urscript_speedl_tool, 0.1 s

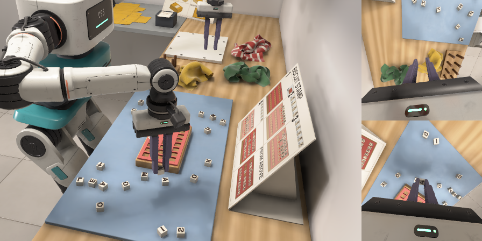R -23 570 647, 0 100 -1, -95 0 -32, 17. L 144 463 1256, 0 100 0, -100 0 -4, 27. Base. Camera 664, 3 55 84, 100 -5 0

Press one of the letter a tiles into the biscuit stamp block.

speedl(in_tool([-0.136, -0.063, 0.002, -0.01, 0.00, -1.57]), a=5) # right
rq_move(255) # right
speedl(in_tool([0.000, 0.000, 0.000, 0.00, 0.00, 0.00]), a=5) # left
rq_move(201) # left
set_base([0.000, 0.000, 0.00])
